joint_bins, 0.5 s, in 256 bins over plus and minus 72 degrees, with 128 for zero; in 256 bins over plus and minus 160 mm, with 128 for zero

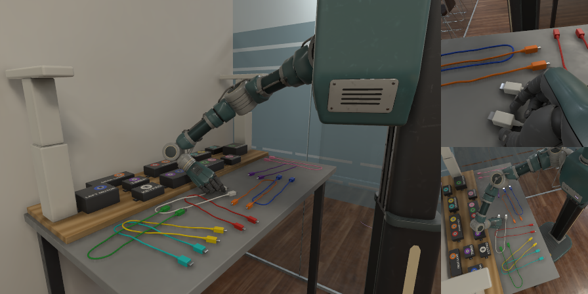R joints 68 29 -114 47 116 -102 -109, 419 -279 14, -43 -48 -76, -75 66 1, 14, tips 16 27 124, 15 68 126, 6 43 74, -10 40 66, -21 39 59. Torso joints 752. Base. Camera 114 625 402, 31 -92 -23, -95 -31 -1

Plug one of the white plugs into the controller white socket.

128 128 128 128 128 128 128 17 128 132 128 129 122 127 128 128 128 128 128 128 128 128 128 128 128 128 128
